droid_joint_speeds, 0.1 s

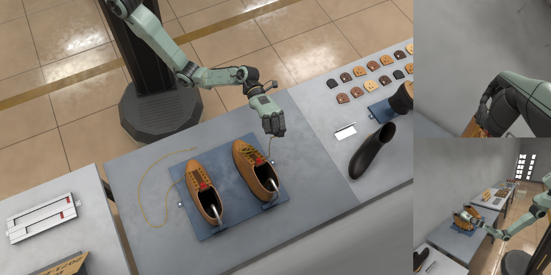R joints -45 36 96 -53 -54 33, 726 427 234, 81 4 -58, 58 9 81, 0, tips 22 48 128, 25 64 130, 8 54 75, -14 51 68. Torso joints 460. Camera 1082 100 1236, -38 8 -92, 23 97 -2

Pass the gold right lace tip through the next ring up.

[0.25, -0.48, 0.13, -0.18, 0.75, 0.62, 1.00, 0.000, 0.000, 0.000, 0.000, 0.000, 0.000, 0.000, 0.000, 0.000, 0.000, 0.000, 0.000, 0.000]
